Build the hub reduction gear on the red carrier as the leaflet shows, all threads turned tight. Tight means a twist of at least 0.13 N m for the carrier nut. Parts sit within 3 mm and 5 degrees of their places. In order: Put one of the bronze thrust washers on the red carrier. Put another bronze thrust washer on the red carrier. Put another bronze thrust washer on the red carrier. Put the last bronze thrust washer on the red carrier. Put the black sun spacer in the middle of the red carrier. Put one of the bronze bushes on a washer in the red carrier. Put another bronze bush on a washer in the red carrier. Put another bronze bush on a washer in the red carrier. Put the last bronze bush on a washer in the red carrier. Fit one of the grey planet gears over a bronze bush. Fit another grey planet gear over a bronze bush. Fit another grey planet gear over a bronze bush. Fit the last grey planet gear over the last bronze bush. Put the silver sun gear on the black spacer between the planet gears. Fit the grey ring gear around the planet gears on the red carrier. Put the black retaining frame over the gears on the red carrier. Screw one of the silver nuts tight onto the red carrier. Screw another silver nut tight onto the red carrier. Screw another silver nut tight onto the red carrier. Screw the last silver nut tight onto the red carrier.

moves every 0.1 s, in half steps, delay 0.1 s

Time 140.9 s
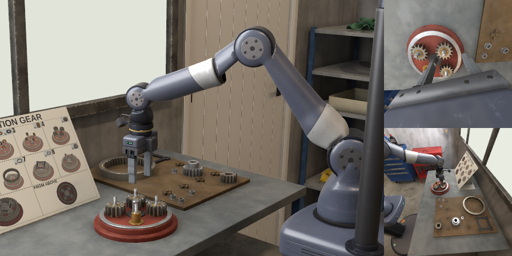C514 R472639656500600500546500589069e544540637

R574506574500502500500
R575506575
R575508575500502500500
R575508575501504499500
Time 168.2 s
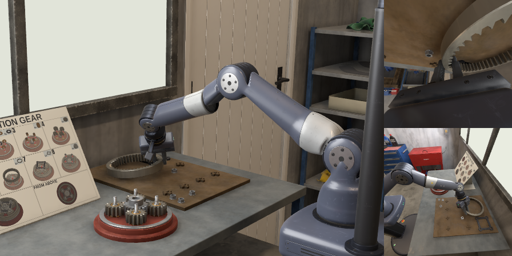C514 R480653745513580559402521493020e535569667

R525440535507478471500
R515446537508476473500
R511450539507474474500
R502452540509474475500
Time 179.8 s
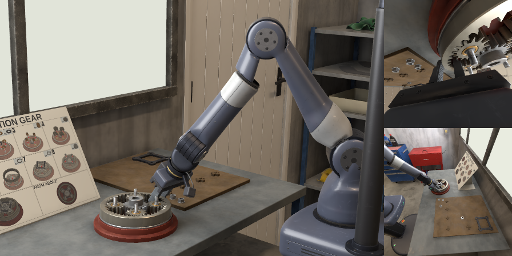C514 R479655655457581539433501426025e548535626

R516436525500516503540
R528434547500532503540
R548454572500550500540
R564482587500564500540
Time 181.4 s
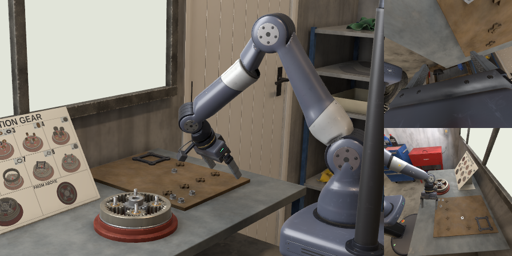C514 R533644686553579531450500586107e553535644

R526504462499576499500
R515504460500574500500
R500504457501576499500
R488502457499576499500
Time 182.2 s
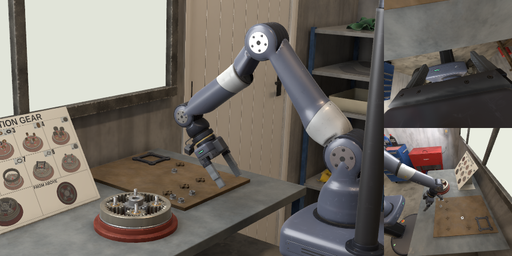C514 R530645669551578463559500581107e550543657

R427502488499576501500
R428502497497570500500
R453502501499542499500
hold
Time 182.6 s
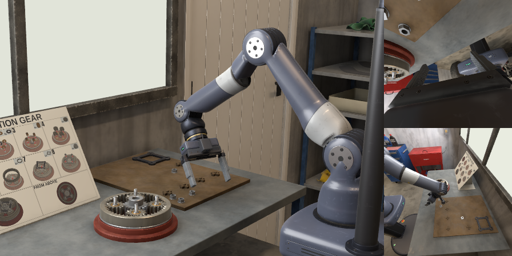C514 R515646667526577441592500540106e550546662

R500500500501502501500
hold
R497498500500506503500
R461500508499532501500
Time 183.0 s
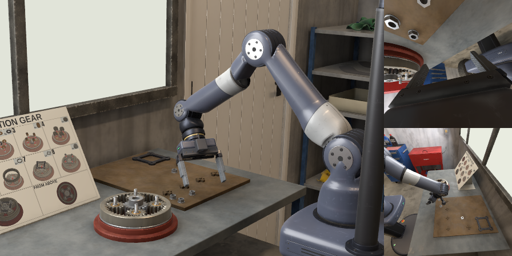C514 R514646667523577441593500537106e550546662

R423502523499560499500
R404504538499574499500
R402502549499576501500
R403502563499574501500
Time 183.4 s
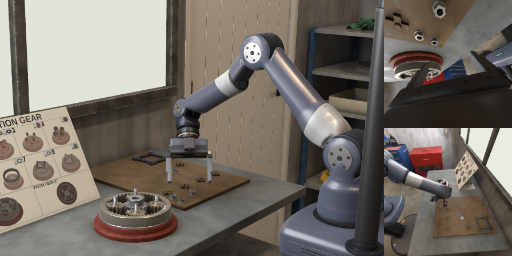C514 R497647673496577436600499492107e549551667

R411502573499572501500
R418502582500570503500
R426502589500568503500
R433500596501564501500
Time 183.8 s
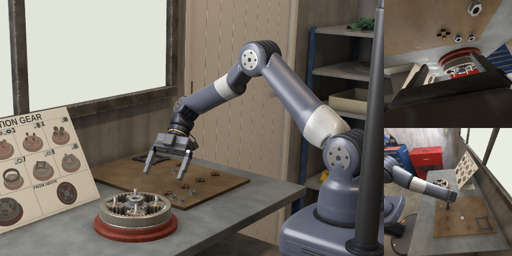C514 R478648689463576447582500443107e549557673

R441500602501564501500
R451502606500562503500
R458502610500562503500
R465502614501562501500
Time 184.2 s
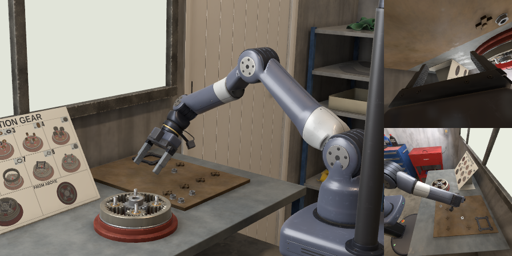C514 R465649712442576469547499412107e549563678

R474500616501562501500
R484502617501560501500
R494502618501558501500
R502500617501558501500
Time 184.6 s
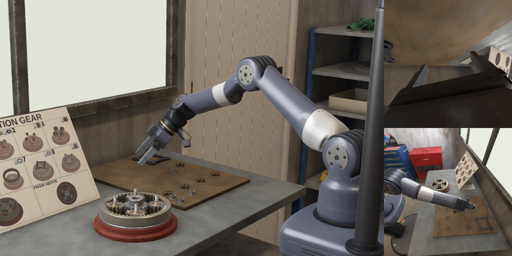C514 R460649737434575497503500400107e548570682

R511500617501560501500
R519502619501562501500
R526502612501558501500
R530504599503554500500
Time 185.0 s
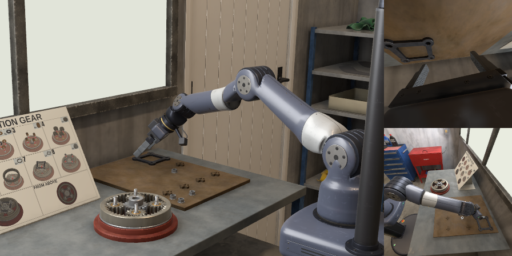C514 R462650763439575526460499408107e548579687

R530510580503546500500
R521520548503526500500
R511526521503510500500
R503516503501504501500
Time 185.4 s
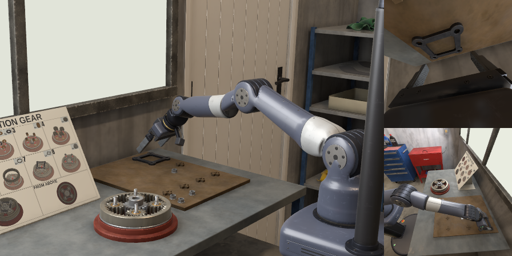C514 R467654777448575542437500422106e548587689

R501504499
hold
hold
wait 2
R500498497
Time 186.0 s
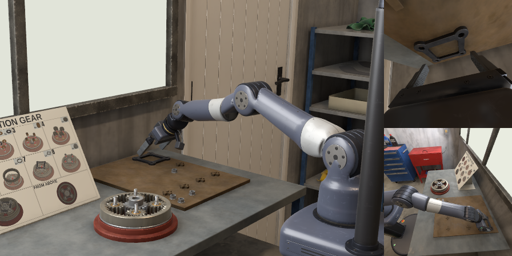C514 R467655777448574543436500423106e548587689

hold
hold
hold
R503514497
R503528497500500497500
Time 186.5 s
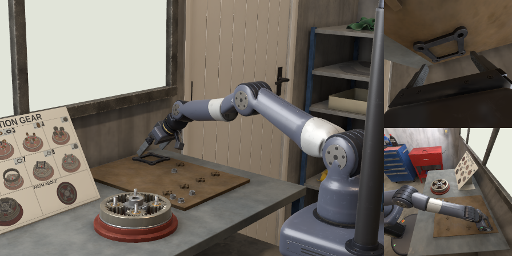C514 R467656777448574543436500423106e547587689

R501526499
R500516500
R501508499
hold
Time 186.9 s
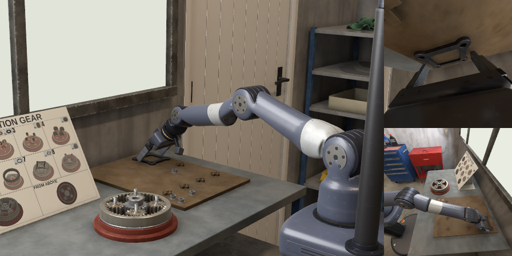C514 R467661777449575542436501423106e547591690

hold
R501498499500498500460
R501498499500498500460
R503498500500500500460
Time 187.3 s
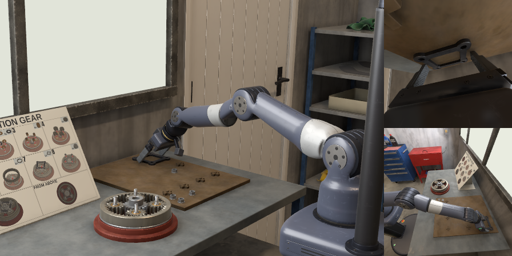C514 R467662777449575542437501422098e547591690

R501496499501500501460
R501496499501500501490
R501498499500500500490
R501498499500500500490
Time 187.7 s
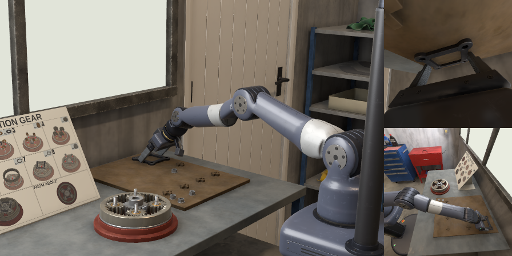C514 R467661777449575542437501422093e547591690

hold
hold
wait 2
R501478499
R498460490500498500500
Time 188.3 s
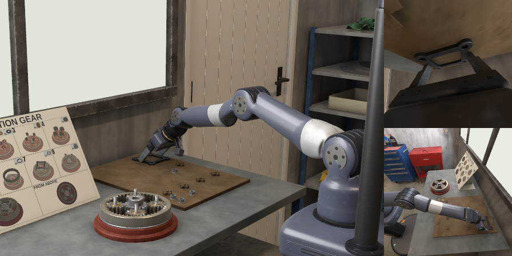C514 R467661777449575542437501422093e547590689

R489452464501488501500
R481458432501478501500
R475468408500472500500
R473478395500466500500
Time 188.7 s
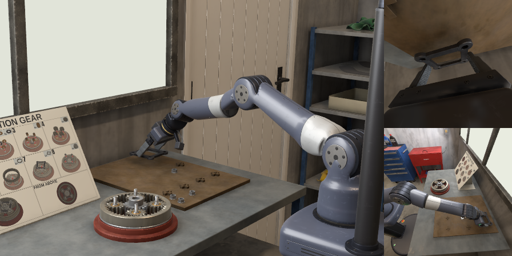C514 R464653767444574536446501416093e547576684

R474484391499464501500
R478482392499466501500
R481482389500466500500
R484484389500464500500
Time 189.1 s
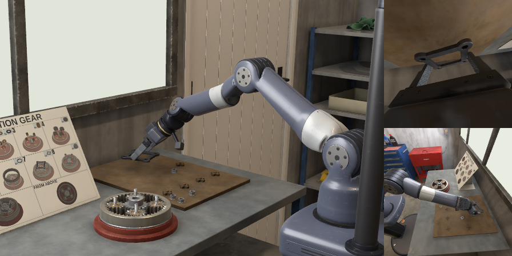C514 R458650743437574521470500405093e547564677

R487484386500464500500
R489484386500466500500
R492484386500466500500
R495484388499464501500
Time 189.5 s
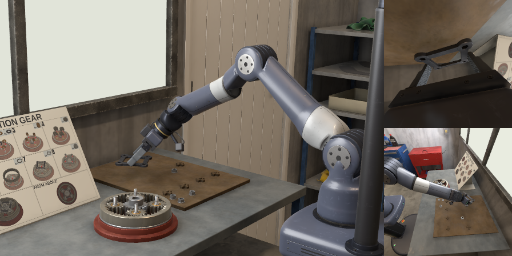C514 R455647718434575504495501400093e547555669

R499484387497464500500
R502484389499466499500
R505482389500466500500
R508482389499466501500
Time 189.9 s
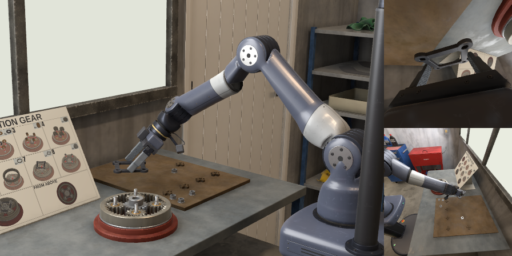C514 R455644693435575486522500402093e547548661

R512484387499464501500
R515484390500464500500
R518484390500464500500
R522484388500464500500
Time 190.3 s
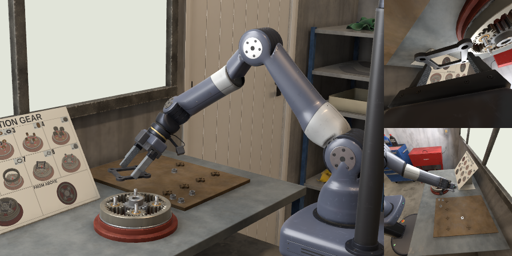C514 R457641669441575469547501412093e547543652

R524482390500464500500
R525482394497464500500
R527488401497466500500
R527496419500470500500
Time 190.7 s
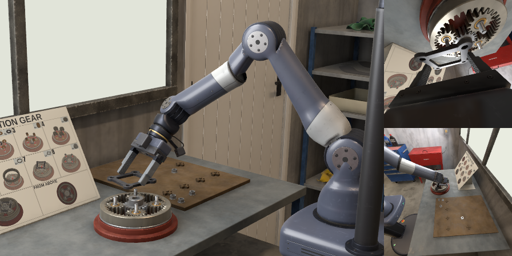C514 R462638645452575454569500428093e548539644

R518510449500482500500
R509522481
R504518498500498500500
hold
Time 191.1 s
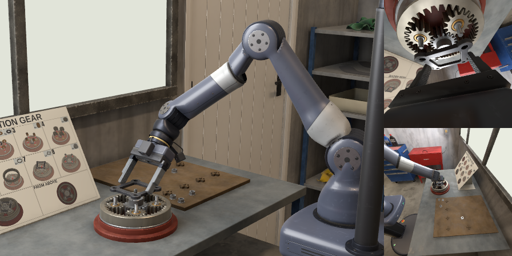C514 R465641636457575449577500436093e546540643

hold
R503496500
R503496500499500501500
hold
hold
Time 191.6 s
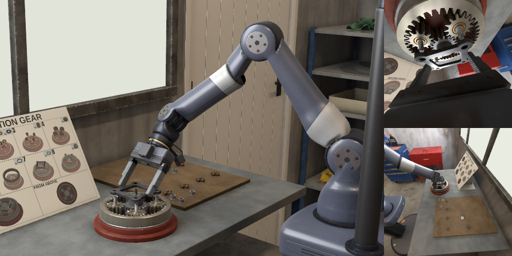C514 R465641636458575449577500436093e546540643

hold
hold
hold
R504496501
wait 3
R501510501
R503522503
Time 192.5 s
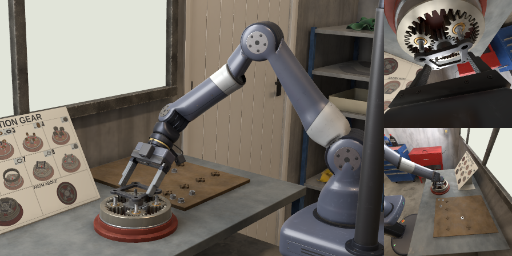C514 R465642636457575449577500436093e546540643

R504528501
R504526501
R503520500499500499500
R503512500
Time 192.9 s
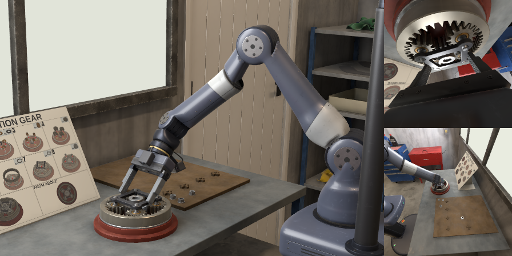C514 R465648636458574448577500437093e543543645

hold
hold
R503500500500500500510
R503500500500500500508
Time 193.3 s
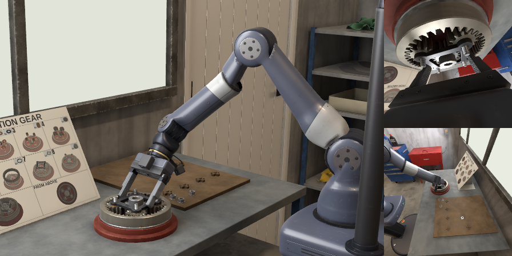C514 R465649636458575448577500437093e543544645

hold
hold
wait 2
R504478501
R507458504500496500460
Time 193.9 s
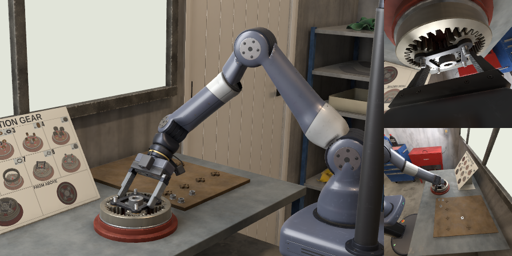C514 R465649636458575448577499437101e543543644

R526450513504482498460
R547456526510466495460
R566476546514452494460
R580500564518442492460
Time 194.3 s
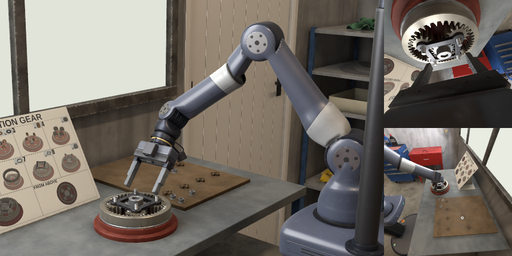C514 R472640640470578445588500452076e548539646

R581512575519438493460
R574512582518438495500
R564512590518440498500
R558512595518442500500
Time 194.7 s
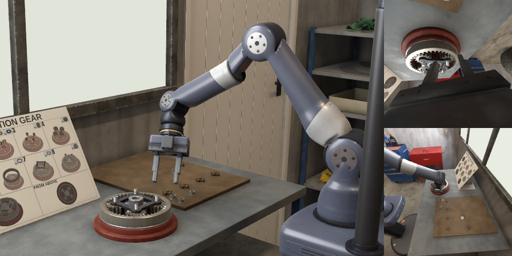C514 R489642657498586449600500495040e548542653

R552512600517442502500
R543510602516444503500
R533510604517444505500
R526512606517444508500
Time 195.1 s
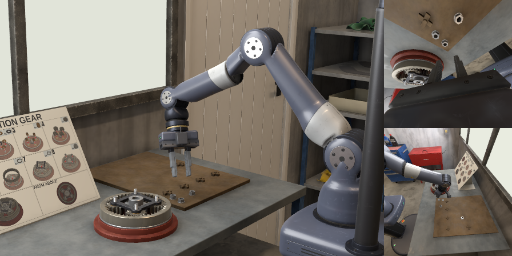C514 R499644679515592463593500538031e548547660

R517512607516444509500
R509510610515444511500
R500510608513444512500
R493510607512442513500
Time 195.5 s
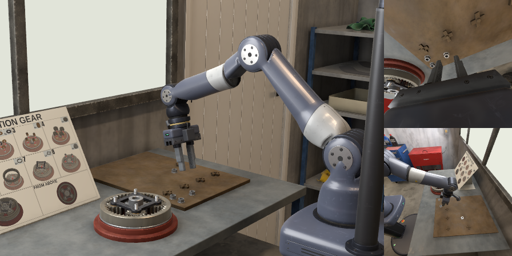C514 R501646703520596481569500572031e547553667

R485510607511438518500
R478512606510436519500
R472512601508436521500
R465512593505434521500
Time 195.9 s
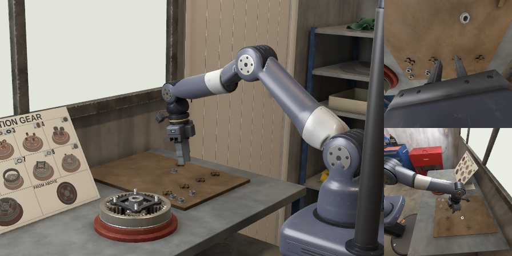C514 R497649726513599495529501596031e546562675

R466514574504442520500
R470518554502454515500
R482524529502472510500
R493528510
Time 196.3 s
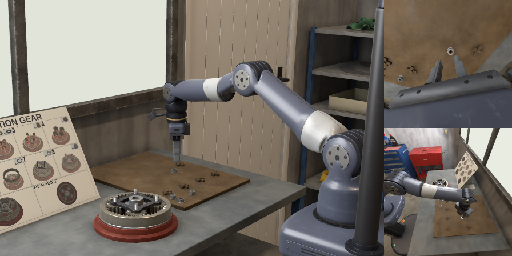C514 R490652741501600500489500599031e545574682

R499518501
R500504500500500500500
R501498499
hold
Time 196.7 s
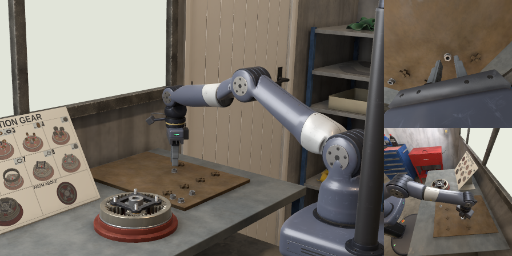C514 R490656742501600500487500599031e545575682

hold
hold
R501516499
R503530497
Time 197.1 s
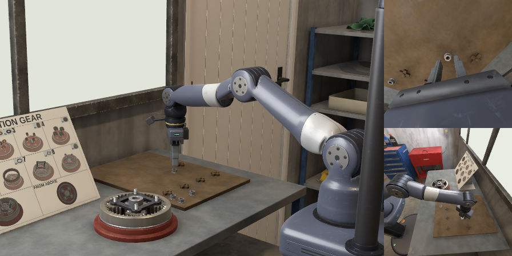C514 R490657742501600500487500599031e545576682

R503532497
R501520499500500503500
R501510499
R503500500500500500500
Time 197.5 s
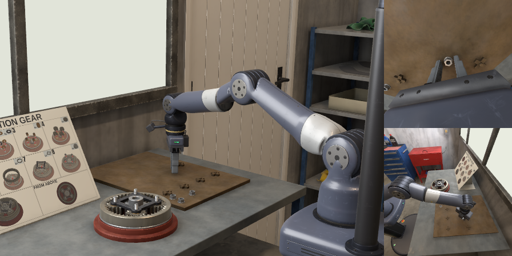C514 R490662741500600500487500599031e545577683

hold
R501498499500500500469
hold
hold
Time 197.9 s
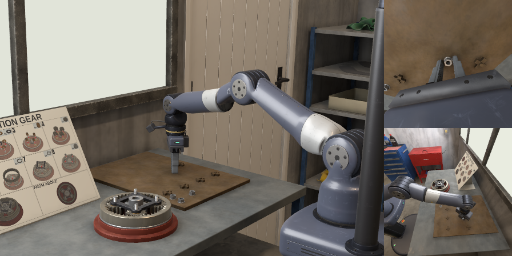C514 R490662742500600500487500599017e544577683

hold
hold
hold
R501480499500498500500
R498460493500494500500
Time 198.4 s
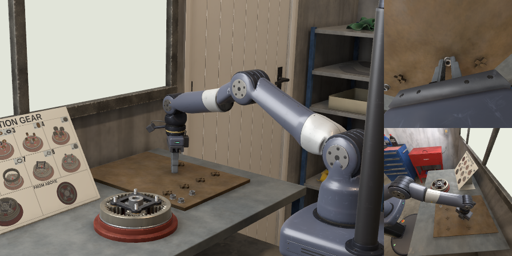C514 R490662741500600500487500599016e545577683

R491454471500480500500
R483464444500462500500
R472472421500444500500
R468478404500432500500
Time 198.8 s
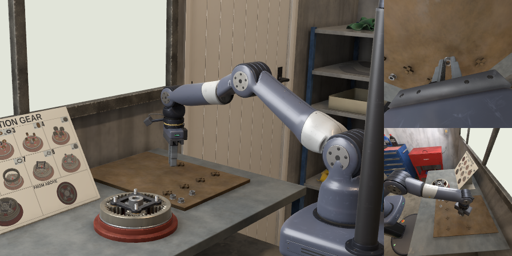C514 R487654733500600500467500594016e544567676

R464480396500426500500
R464482396500424500500
R465482399500426500500
R464480396500426500500
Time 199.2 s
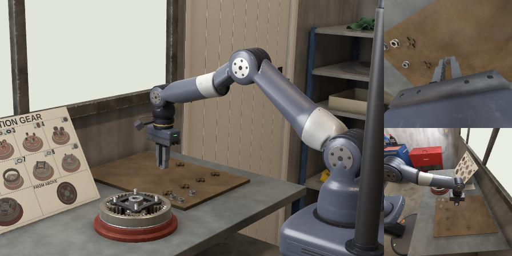C514 R479650711500600500421500562016e541557663

R464480396499424499500
R466482397497426500500
R466482400499428501500
R467482398500426500500
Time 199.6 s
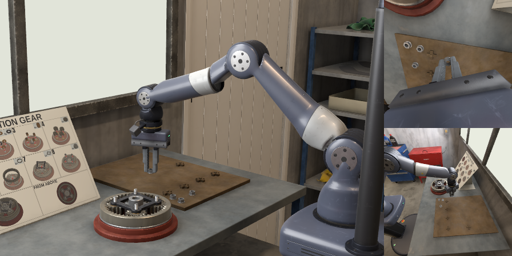C514 R471646688500600500400501509016e538552651

R465480399500426500500
R465482399499426501500
R466482397499426501500
R467480398500426500500
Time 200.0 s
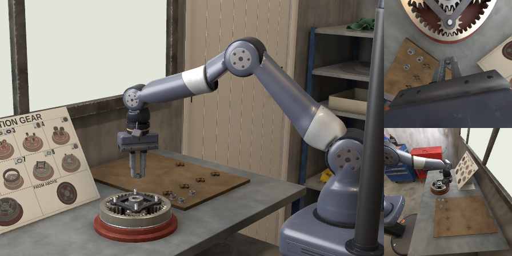C514 R463642666500600500411500454016e535550640

R466480397500426500500
R468482401499430501500
R471488412499436501500
R476496430500448500500
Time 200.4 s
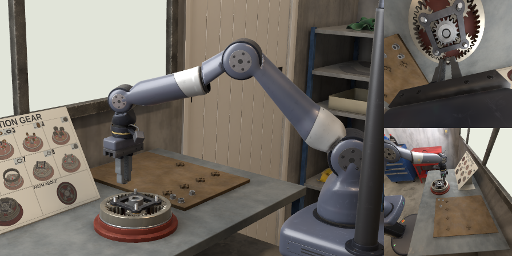C514 R455639643500600500448500414016e532551630

R488512460500470500500
R498524485499488501500
R503518497
hold
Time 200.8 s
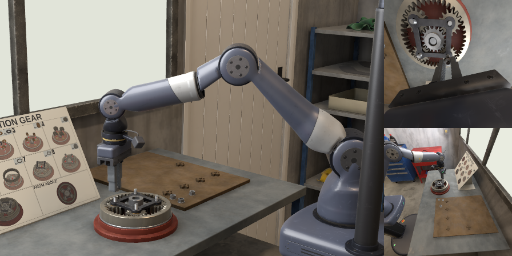C514 R452642636500600500467500406016e530553627

hold
hold
hold
R501510501
R500520503
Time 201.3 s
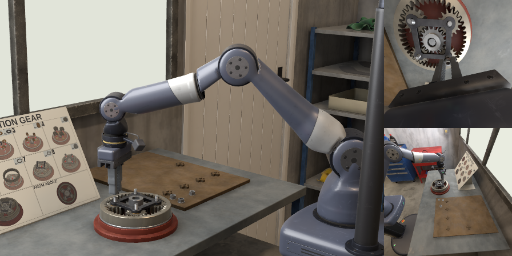C514 R452643636500600500466500406016e530553627

R500520503
R501512501
hold
hold
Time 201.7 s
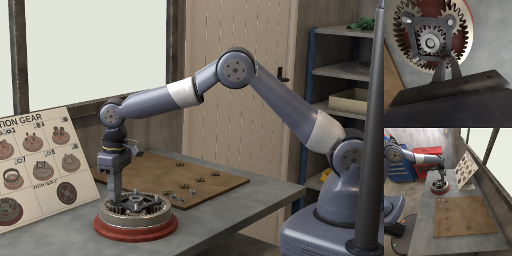C514 R452647636500600500466500406016e529555628

hold
R501498501500548500500
R501498501500594500500
R501498501500610500500
R501498501501610499500
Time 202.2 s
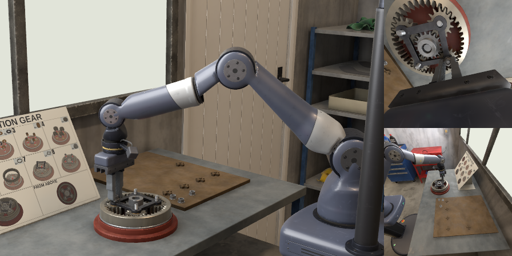C514 R452647636500600500428500430016e529555628

R501498501501608499500
R501496501501610501500
R501496501501610501500
R501496501500608500500
